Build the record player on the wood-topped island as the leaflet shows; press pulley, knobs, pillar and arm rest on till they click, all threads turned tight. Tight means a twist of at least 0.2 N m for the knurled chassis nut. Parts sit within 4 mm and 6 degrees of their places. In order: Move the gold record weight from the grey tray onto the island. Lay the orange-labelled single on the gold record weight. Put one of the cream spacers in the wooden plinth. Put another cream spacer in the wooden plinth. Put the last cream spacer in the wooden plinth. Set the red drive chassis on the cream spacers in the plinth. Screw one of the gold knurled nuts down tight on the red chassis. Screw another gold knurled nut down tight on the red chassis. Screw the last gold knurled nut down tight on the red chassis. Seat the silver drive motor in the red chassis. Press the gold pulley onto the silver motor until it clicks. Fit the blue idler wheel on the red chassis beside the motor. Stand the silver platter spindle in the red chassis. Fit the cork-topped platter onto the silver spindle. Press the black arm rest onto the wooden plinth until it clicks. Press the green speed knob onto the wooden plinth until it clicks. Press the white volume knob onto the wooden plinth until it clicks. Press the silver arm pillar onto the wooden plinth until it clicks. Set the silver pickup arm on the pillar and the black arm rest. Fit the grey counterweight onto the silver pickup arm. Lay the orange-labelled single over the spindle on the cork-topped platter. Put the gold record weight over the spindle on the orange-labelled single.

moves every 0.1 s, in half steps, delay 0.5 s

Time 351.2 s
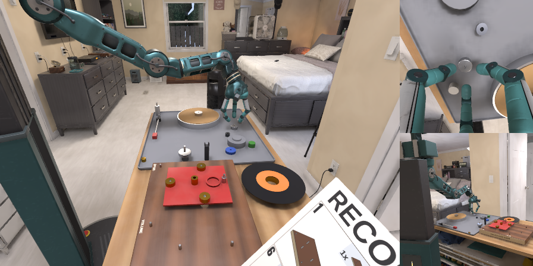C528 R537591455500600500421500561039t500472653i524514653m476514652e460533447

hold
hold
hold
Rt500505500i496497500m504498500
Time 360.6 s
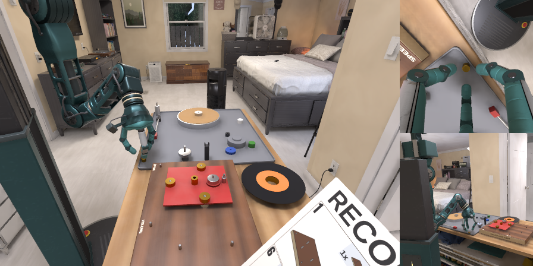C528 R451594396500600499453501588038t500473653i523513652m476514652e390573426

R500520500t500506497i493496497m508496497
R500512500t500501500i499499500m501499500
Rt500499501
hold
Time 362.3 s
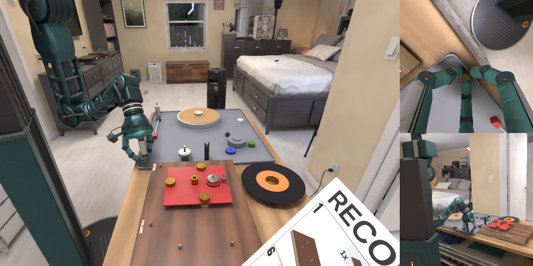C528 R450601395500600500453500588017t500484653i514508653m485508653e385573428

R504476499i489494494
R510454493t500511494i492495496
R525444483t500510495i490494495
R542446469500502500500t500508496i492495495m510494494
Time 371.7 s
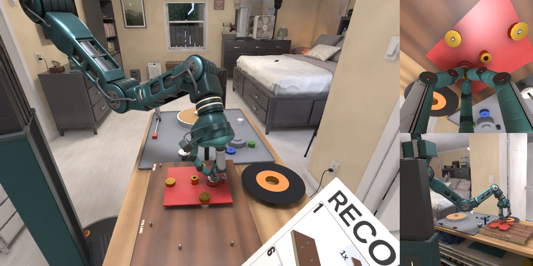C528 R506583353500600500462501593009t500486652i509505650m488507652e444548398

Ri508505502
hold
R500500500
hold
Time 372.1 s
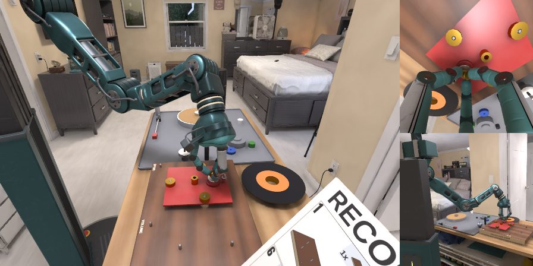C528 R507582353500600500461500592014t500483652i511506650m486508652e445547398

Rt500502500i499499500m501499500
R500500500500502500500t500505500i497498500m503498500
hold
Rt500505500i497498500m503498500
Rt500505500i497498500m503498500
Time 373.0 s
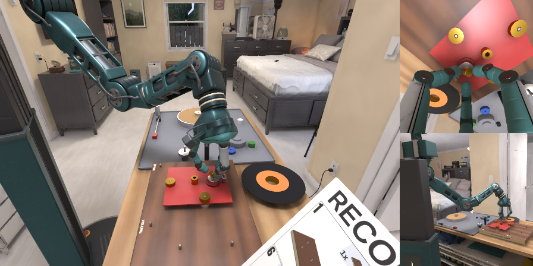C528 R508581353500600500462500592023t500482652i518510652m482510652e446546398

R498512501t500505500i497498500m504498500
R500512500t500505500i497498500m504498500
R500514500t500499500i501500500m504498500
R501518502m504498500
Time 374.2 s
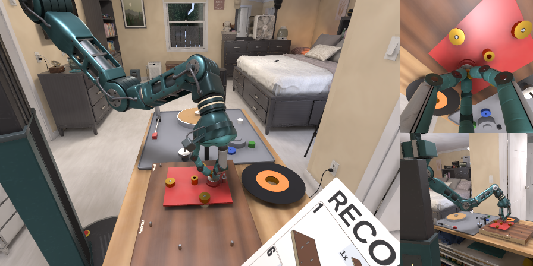C528 R508583353501600499461501592006t500492653i513508652m491505652e445547398

Rm505497497
Ri490495495
hold
R503504501
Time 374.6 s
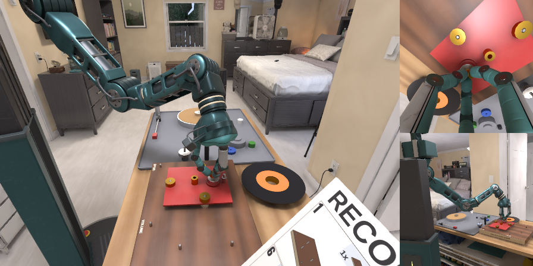C528 R508582353501600499461502592005t500494652i514508653m492505651e445547398

hold
hold
R503502501
R503502501500502500500
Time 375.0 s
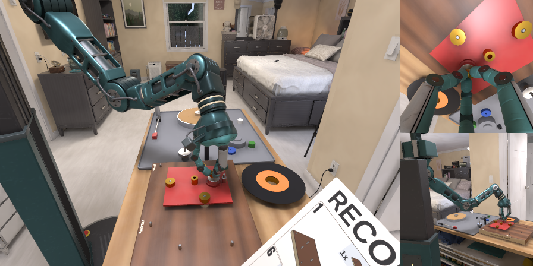C528 R508582353501600499461502592005t500494652i513508653m492505652e445547398

Rt500505498i489495495m506498497
R503504501500500500500t500506497i488494494m508497496
R503500501i487494493m509497495
R501496502503498501500t500507496i486493492m510496494
R501492502t500508496i485492492m511495494
R501492502501500502500i484492491m512495493
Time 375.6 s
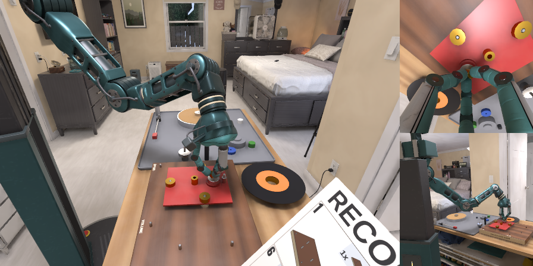C528 R508582353501600499462502592005t500494652i513508653m492505652e445547398

R501500502t500509495i483492490m512495492
R498508501i483492490m512495492
R498512501i483492491m512495493
R500516500t500508496i483492490m513495493
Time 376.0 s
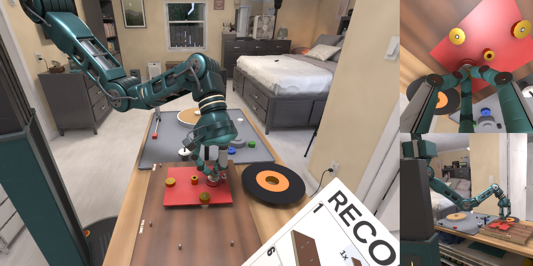C528 R508582353500600500461500592004t500494652i513508653m492505651e446546398

R503516501i483492490m513495493
R501518502i483492490m511494493
R501524502i482492490
R501528502i482492490
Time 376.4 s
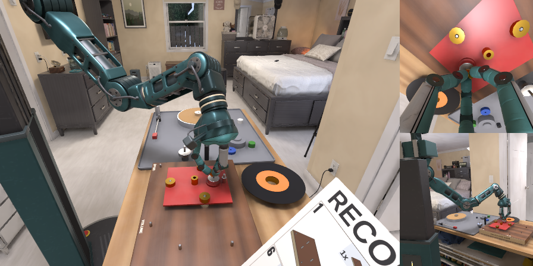C528 R508582353500600500461500592004t500494652i513508653m492505651e446546398

R501532502t500510495i485491492
R501538502
R501542502t500507496i488493494m508495496
R501546502t500504498i492495496m504497498
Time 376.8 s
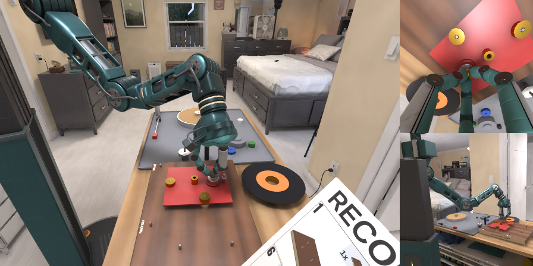C528 R508582353500600499461501592004t500494652i513508652m492505651e446546398

R508506497501500502500
R508504497
hold
hold
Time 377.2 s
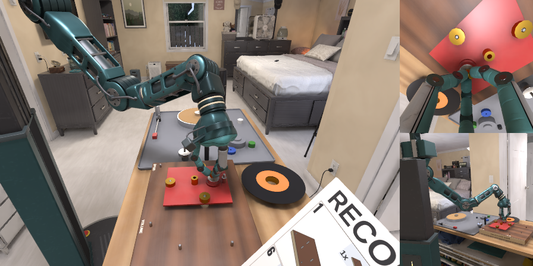C528 R508583353501600499461502592004t500494652i513508652m492505651e446546398

hold
hold
R506506501
hold
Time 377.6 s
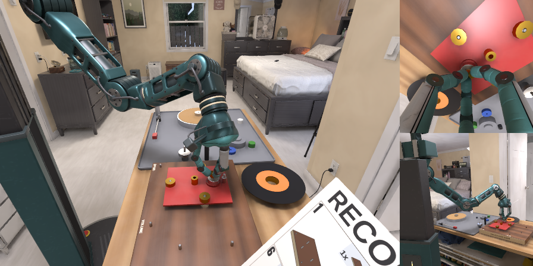C528 R508582352500600499462501592005t500495651i515509652m491505651e446546398

R506504501
hold
hold
R506502501i491495497
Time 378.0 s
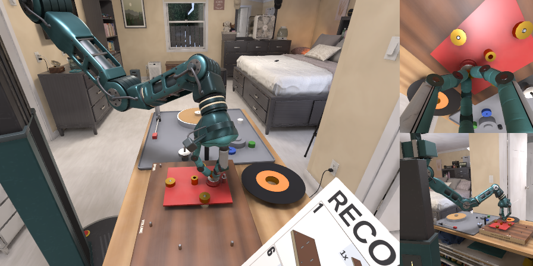C528 R508582352500600499462501592005t500495652i514508652m491505651e446546398

R506498501t500502499i496498499m502499499
R506496501t500499500i501500500m499500500
R506496501
Rt500498500i502501499m498501500
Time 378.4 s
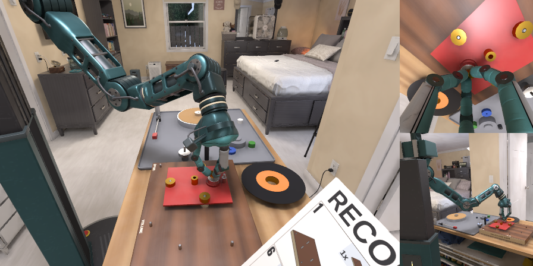C528 R508582352500600499462501592005t500494652i514508652m491505651e446546398

Rt500498500i502501499m498501500
Rt500496500i503502500m496502500
Rt500487500i509505500m491505501
Rt500486500m491505501
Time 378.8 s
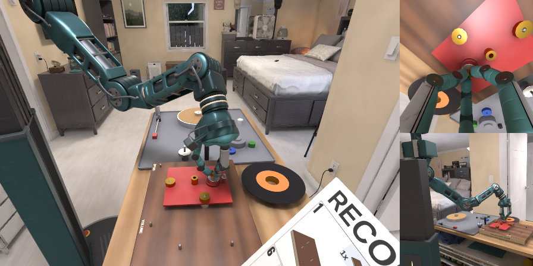C528 R509582352500600499462501592007t500494652i515509653m491505651e446546398

Ri505503500
Ri500500501
R495500503i497498500
R491502508501500502500t500499501i496498500
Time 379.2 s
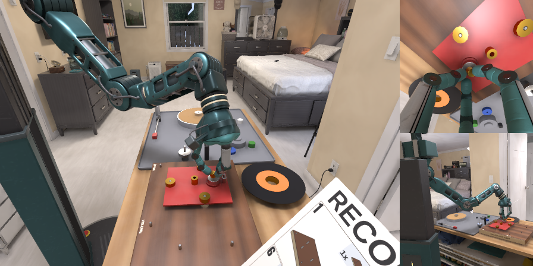C528 R509581353501600499461501592014t500490652i518511652m488507651e446545398

R491506508
R496510505
R501512502
R503510501
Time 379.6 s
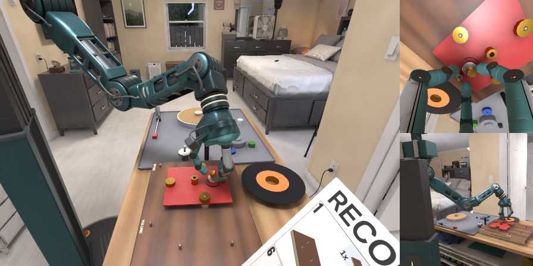C528 R509581352501600499461501592032t500477652i524514653m480511652e446546398

R502506499
R503502498
R504500499
R504498499
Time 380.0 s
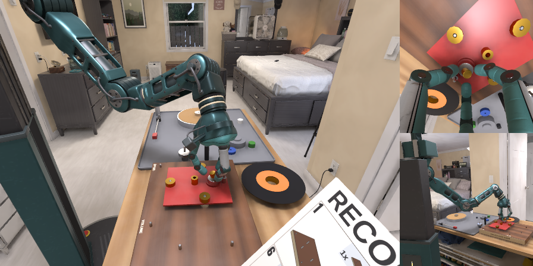C528 R508583354500600500461500592031t500477653i521512653m480512652e445547398

hold
R502498499
R502500499
hold
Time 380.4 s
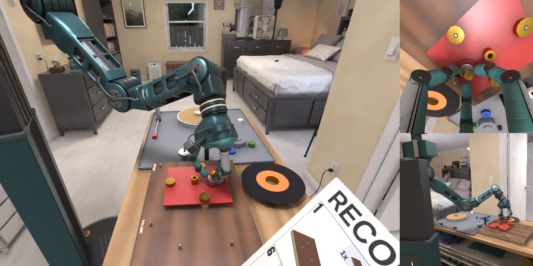C528 R509584354500600500461500592031t500477653i521512653m480512652e445547398

hold
hold
R498488501
R496478501
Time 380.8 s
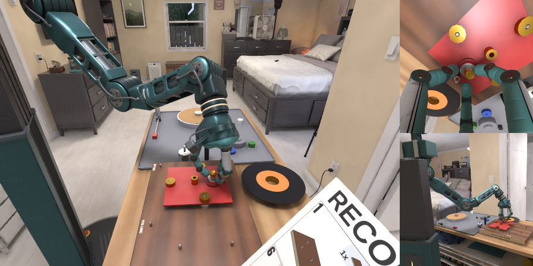C528 R509584353500600500461500592031t500477653i521512653m480512652e446546398

R493480500502500499500
R490490499
R493496500
hold
hold
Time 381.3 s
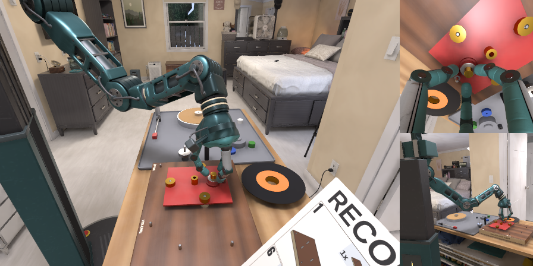C528 R509582353500600499461500592031t500477653i521512653m480512652e446546398

hold
Rt500506500i496497500m504498500
hold
Rt500506500i495497500m504498500
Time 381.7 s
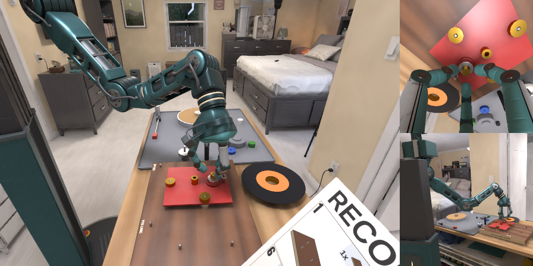C528 R508580353500600500461500592031t500477653i521512653m480512652e446546398

Rt500506500i495497500m504498500
Rt500506500i495497500m504498500
Rt500506500i495497500m504498500
Rt500506500i495497500m504498500
Rt500506500i495497500m504498500
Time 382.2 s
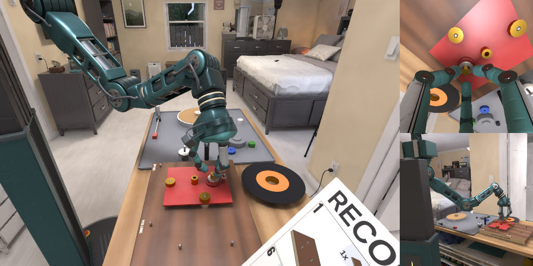C528 R508580353500600500461500592024t500481653i518510653m482510652e446546398

Rt500506499i495497499m504498500
Ri495497499m504497500
Ri495497500m504497500
Rm505497500
